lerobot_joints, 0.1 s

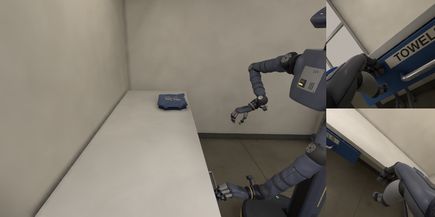R joints 35 75 -106 135 -33 -69 111, 316 -277 905, 24 -2 -97, 97 -5 24, 28, tips 15 25 124, 21 69 125, 4 68 125, -12 69 122, -28 71 109. L joints 31 15 -102 33 -71 -62 163, 572 202 721, 74 -3 -67, -67 2 -74, 28, tips 15 -25 124, 21 -69 125, 5 -68 125, -12 -69 122, -27 -71 110. Torso joints 828. Base. Camera 868 888 1487, -2 -93 -38, -100 2 0
{"right_j1.pos": 35.2, "right_j2.pos": 75.0, "right_j3.pos": -105.9, "right_j4.pos": 134.8, "right_j5.pos": -33.5, "right_j6.pos": -68.5, "right_j7.pos": 111.4, "right_grip.pos": 30, "right_thumb_x.pos": 15.2, "right_thumb_y.pos": 24.9, "right_thumb_z.pos": 124.3, "right_index_x.pos": 21.1, "right_index_y.pos": 68.6, "right_index_z.pos": 125.2, "right_middle_x.pos": 4.0, "right_middle_y.pos": 68.0, "right_middle_z.pos": 125.1, "right_ring_x.pos": -12.2, "right_ring_y.pos": 69.1, "right_ring_z.pos": 121.6, "right_little_x.pos": -27.5, "right_little_y.pos": 70.8, "right_little_z.pos": 109.1, "left_j1.pos": 30.8, "left_j2.pos": 15.5, "left_j3.pos": -102.4, "left_j4.pos": 32.6, "left_j5.pos": -71.1, "left_j6.pos": -61.8, "left_j7.pos": 162.5, "left_grip.pos": 29, "left_thumb_x.pos": 15.1, "left_thumb_y.pos": -25.3, "left_thumb_z.pos": 124.3, "left_index_x.pos": 21.0, "left_index_y.pos": -68.8, "left_index_z.pos": 125.0, "left_middle_x.pos": 4.5, "left_middle_y.pos": -68.0, "left_middle_z.pos": 125.3, "left_ring_x.pos": -12.4, "left_ring_y.pos": -68.9, "left_ring_z.pos": 121.5, "left_little_x.pos": -27.0, "left_little_y.pos": -70.6, "left_little_z.pos": 109.5, "t1.pos": 827.7, "forward.pos": 0.0, "left.pos": 0.0, "turn_left.pos": 0.0}

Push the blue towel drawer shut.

{"right_j1.pos": 35.2, "right_j2.pos": 75.0, "right_j3.pos": -105.9, "right_j4.pos": 134.8, "right_j5.pos": -33.5, "right_j6.pos": -68.5, "right_j7.pos": 111.4, "right_grip.pos": 30, "right_thumb_x.pos": 15.1, "right_thumb_y.pos": 24.7, "right_thumb_z.pos": 124.0, "right_index_x.pos": 21.1, "right_index_y.pos": 68.6, "right_index_z.pos": 125.2, "right_middle_x.pos": 4.0, "right_middle_y.pos": 67.9, "right_middle_z.pos": 125.1, "right_ring_x.pos": -12.8, "right_ring_y.pos": 68.4, "right_ring_z.pos": 122.3, "right_little_x.pos": -27.5, "right_little_y.pos": 70.9, "right_little_z.pos": 109.1, "left_j1.pos": 31.2, "left_j2.pos": 14.7, "left_j3.pos": -102.5, "left_j4.pos": 31.1, "left_j5.pos": -71.3, "left_j6.pos": -60.8, "left_j7.pos": 163.2, "left_grip.pos": 31, "left_thumb_x.pos": 15.1, "left_thumb_y.pos": -24.6, "left_thumb_z.pos": 124.1, "left_index_x.pos": 21.1, "left_index_y.pos": -68.8, "left_index_z.pos": 125.0, "left_middle_x.pos": 4.8, "left_middle_y.pos": -70.5, "left_middle_z.pos": 125.9, "left_ring_x.pos": -12.4, "left_ring_y.pos": -69.3, "left_ring_z.pos": 121.7, "left_little_x.pos": -27.0, "left_little_y.pos": -70.7, "left_little_z.pos": 109.5, "t1.pos": 827.7, "forward.pos": -0.1, "left.pos": 0.0, "turn_left.pos": 0.0}
